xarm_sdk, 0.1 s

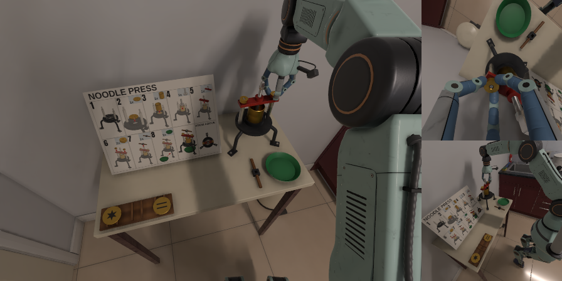R 591 -5 228, 0 0 -100, -26 97 0, 21, tips 0 -18 146, 17 4 145, -13 13 146. Base. Camera 49 210 653, 62 0 -78, 0 -100 0
arm.set_servo_cartesian([590.7, -5.3, 228.4, -179.8, -0.2, -164.9])
arm.set_gripper_position(124)
arm.move_thumb(0.0, -18.4, 146.1)
arm.move_index(17.3, 4.4, 145.3)
arm.move_middle(-13.4, 13.2, 145.9)
base.move(0.0, 0.0, 0.0)

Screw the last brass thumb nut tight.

arm.set_servo_cartesian([591.7, -4.3, 229.4, -179.8, -0.2, -173.4])
arm.set_gripper_position(37)
arm.move_thumb(1.0, 2.6, 135.1)
arm.move_index(-11.6, 2.8, 129.2)
arm.move_middle(4.6, -14.0, 127.9)
